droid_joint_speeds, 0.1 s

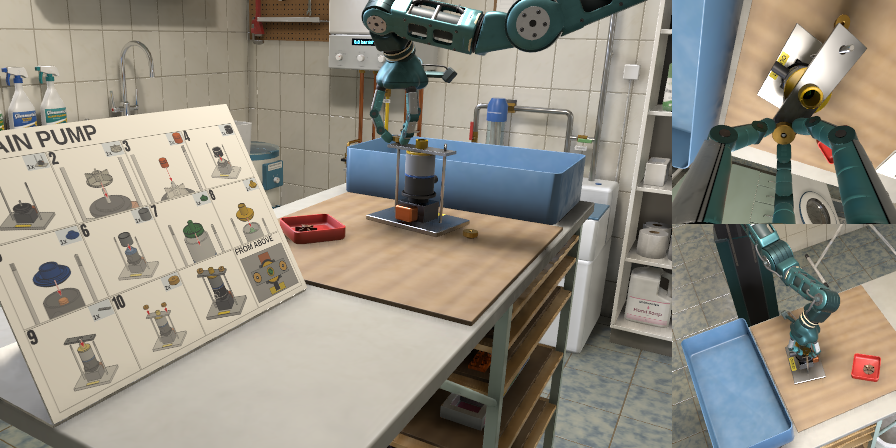R joints -25 57 44 -41 -111 -83, 605 169 177, 0 0 -100, -10 100 0, 24, tips 0 -21 153, 18 10 152, -18 10 153. Torso joints 811. Base. Camera -196 1160 371, 67 -68 -29, -71 -70 2

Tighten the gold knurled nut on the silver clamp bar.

[-0.02, -0.57, 1.20, 0.04, 0.70, -1.79, 0.82, 0.000, -0.023, 0.004, 0.000, 0.000, 0.000, -0.014, 0.002, 0.003, 0.000, 0.000, 0.000, 0.00]
